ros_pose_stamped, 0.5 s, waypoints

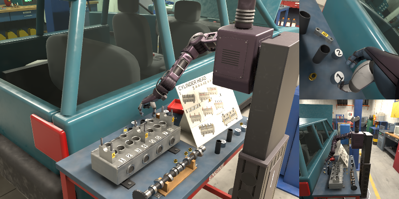R 485 11 862, 0 0 -100, 87 49 0, 42, tips 13 12 104, 20 66 105, 5 67 105, -9 34 56, -18 33 50. Base. Camera -373 1054 1559, 57 -71 -41, -77 -64 2
pose: {position: {x: 0.4853, y: 0.0115, z: 0.8625}, orientation: {x: 0.503, y: 0.864, z: 0.000, w: 0.002}}
gripper: {position: 0.0420}
thumb: {thumb_x: 0.0128, thumb_y: 0.0120, thumb_z: 0.1043}
index: {index_x: 0.0202, index_y: 0.0664, index_z: 0.1051}
middle: {middle_x: 0.0052, middle_y: 0.0668, middle_z: 0.1053}
ring: {ring_x: -0.0085, ring_y: 0.0337, ring_z: 0.0557}
little: {little_x: -0.0176, little_y: 0.0326, little_z: 0.0502}
base: {forward: 0.0000, left: 0.0000, turn_left: 0.000}

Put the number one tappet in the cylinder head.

pose: {position: {x: 0.4841, y: 0.0098, z: 0.8288}, orientation: {x: 0.507, y: 0.862, z: 0.002, w: -0.003}}
gripper: {position: 0.0425}
thumb: {thumb_x: 0.0129, thumb_y: 0.0115, thumb_z: 0.1043}
index: {index_x: 0.0202, index_y: 0.0658, index_z: 0.1055}
middle: {middle_x: 0.0052, middle_y: 0.0669, middle_z: 0.1053}
ring: {ring_x: -0.0086, ring_y: 0.0338, ring_z: 0.0549}
little: {little_x: -0.0172, little_y: 0.0326, little_z: 0.0504}
